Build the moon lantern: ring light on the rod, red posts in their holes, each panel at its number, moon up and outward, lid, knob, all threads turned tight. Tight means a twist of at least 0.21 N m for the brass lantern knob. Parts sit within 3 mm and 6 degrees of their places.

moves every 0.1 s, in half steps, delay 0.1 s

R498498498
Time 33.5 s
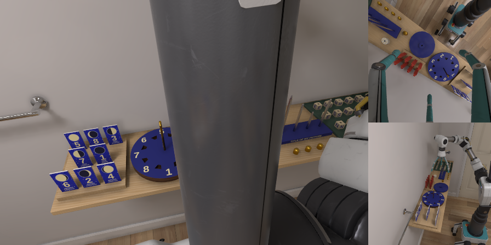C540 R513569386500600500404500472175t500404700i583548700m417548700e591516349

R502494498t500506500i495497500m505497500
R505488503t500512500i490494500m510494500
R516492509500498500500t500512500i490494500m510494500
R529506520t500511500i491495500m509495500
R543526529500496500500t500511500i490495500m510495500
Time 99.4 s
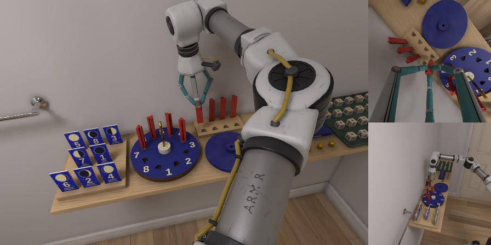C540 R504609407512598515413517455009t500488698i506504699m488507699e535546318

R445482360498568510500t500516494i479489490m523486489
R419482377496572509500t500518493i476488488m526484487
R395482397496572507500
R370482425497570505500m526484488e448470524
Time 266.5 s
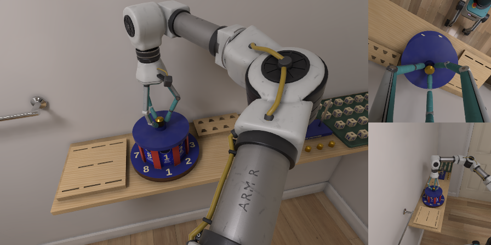C540 R473606386499600500403499476031t500478699i519511699m481511699e531542319

R498498498500350498500e499510504
R499498496500350500500i501501500
R498494498500352500500
R498494498500352500500
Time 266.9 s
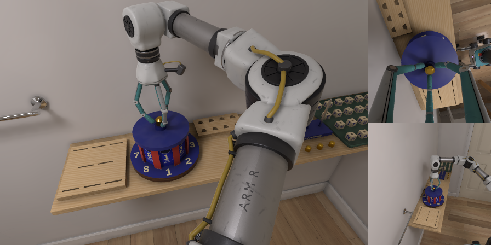C540 R473606386500600500455500411033t500477699i520512699m480511699e531544319

R498496498500350500500t500499500
R499498496500350500500
R499498496500350500500e502510502
R498496498502350500500
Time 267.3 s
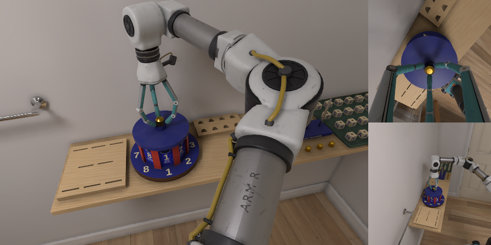C540 R473606386500600500538500408034t500476699i520512699m480511699e532546320

R498496498502354500500
R498496498500372500500
R498498498500398500500
R498498498500436500500
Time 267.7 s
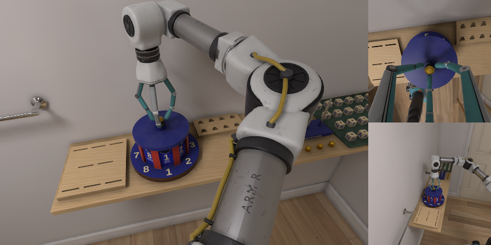C540 R473606386500600500593500463034t500476699i520512699m480511699e532547320

R499496496500468500500
R499496496
hold
hold
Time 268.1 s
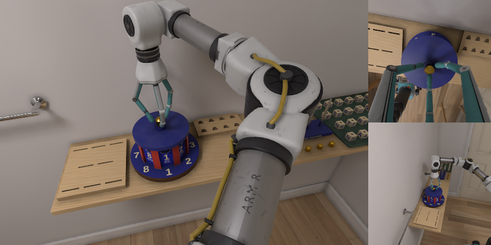C540 R473606386500600500599500483034t500476699i520512699m480511699e532548321

hold
R498498498t500504500i496498500m504498500
R498500498
Rt500504500i496498500m504498500
Rt500504500i496498500m501500500
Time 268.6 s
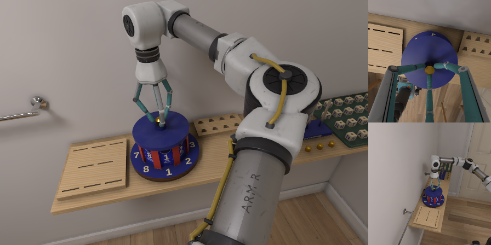C540 R473606386500600500599500483027t500480699i517510699m483510700e532548321

Rt500504500i496497500m499500500
R498498498500504500500t500501500i499499500m502499500
R499498496500522500500t500507497i491494496m511493496
R499498496500546500500t500513495i483490493m518489493
R498498498500580500500e498494498
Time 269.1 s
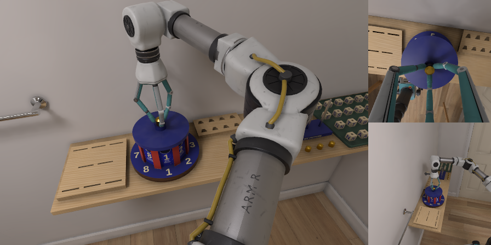C540 R473606386500600500597500477023t500482699i516508699m484509699e532548321

R498496498500606500500i483491493
R498496498500624500500t500512496i482491493
R498496498500630500500t500513496m516489494
R498496498500632500500i481491493m517489494
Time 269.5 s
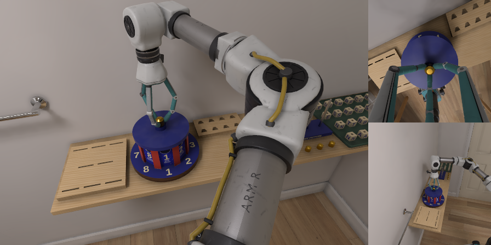C540 R473606386500600500568500426022t500483698i515508699m485509699e532547320

R498496498500634498500i481490493m518488493e496490497
R499496496500634498500t500514496
R497496495500634498500i480489492
R498496498500632500500t500514495m519487492
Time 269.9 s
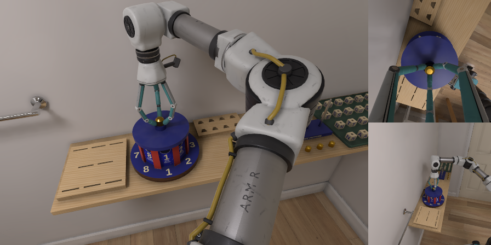C540 R473606386500600500497500400022t500483698i515508699m485509699e532545320

R498496498502630500500t500515495i479489491
R498496498500614500500i478489491
R496496497500592500500m520486492e494492501
R496496497500558500500
